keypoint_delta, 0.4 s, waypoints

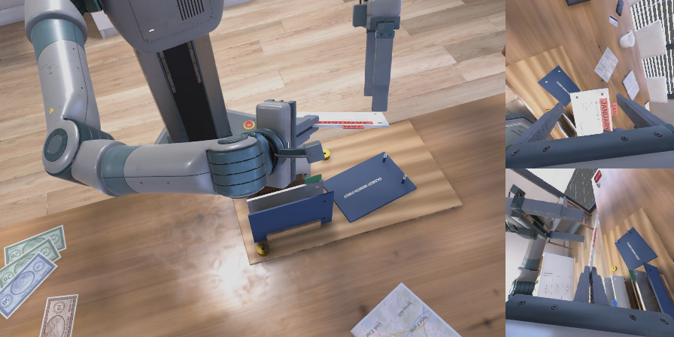R 40 605 528, 43 54 73, -6 82 -57, 4. L 159 590 568, -6 82 -57, -8 -57 -82, 128. Base. Camera 868, -9 81 58, 99 11 0

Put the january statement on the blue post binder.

R500500500500504497500496502 L497527482500499499501501497 B500500500
